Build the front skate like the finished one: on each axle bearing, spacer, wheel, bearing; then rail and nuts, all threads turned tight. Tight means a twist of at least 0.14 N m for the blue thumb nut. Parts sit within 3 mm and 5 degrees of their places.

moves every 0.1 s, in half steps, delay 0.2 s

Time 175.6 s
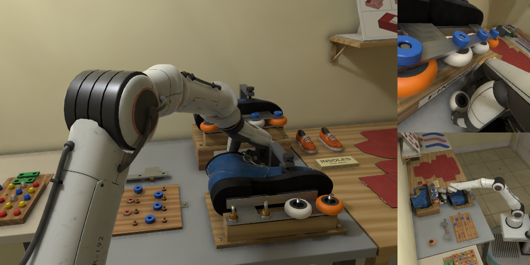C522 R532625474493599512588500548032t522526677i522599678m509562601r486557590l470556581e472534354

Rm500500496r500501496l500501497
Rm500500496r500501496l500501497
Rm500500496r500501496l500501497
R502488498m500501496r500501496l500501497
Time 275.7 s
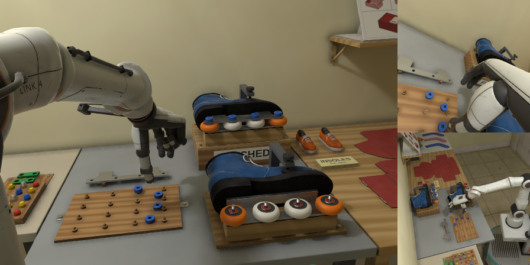C522 R467602445502600509526491596091t521512677i533624678m509625678r486557594l470556584e451515305

R428528572508468501500t500509500i500489500m500488500
R431526567508470501500t500509500i500488500m500488500
R438524560508474501500t500509500i500488500m500488500
R452526547506482501500t500509500i500494500m500495500
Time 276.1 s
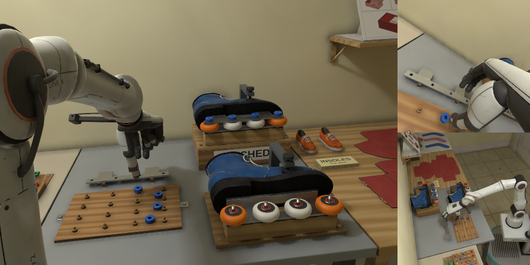C522 R450609463501599513499487599063t521524677i533608678m509608678r486557594l470556584e451518323

R467528532505490503500t500503500i500495500m500495500
R482516515t500504500m500498500
R495504505t500502499i500496499m500497499
R500496498t500510498i500495499m500495499r500500497l500500497
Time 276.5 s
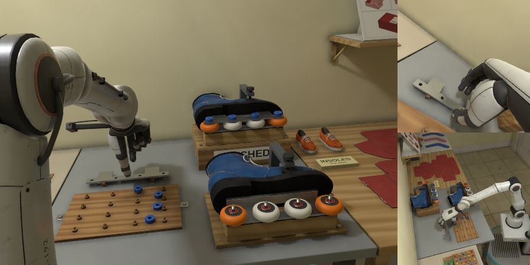C522 R442615470499599515489485598048t522531677i533600678m509601678r486557594l470556584e451520331

Rt500501500i500501500m500499500r500499500l500500501
Rm500501500r500500501l500500501
hold
R502496498i500501500
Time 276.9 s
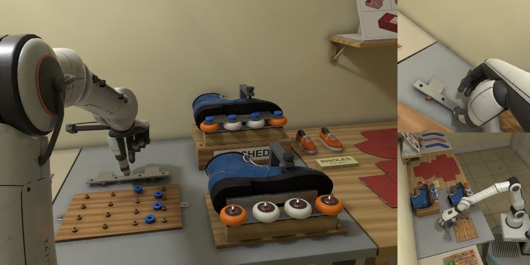C522 R442615470499599516490484598040t521536676i533597678m509597678r486557593l469555584e451520332

hold
R502496498
R502496498
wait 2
R499518494
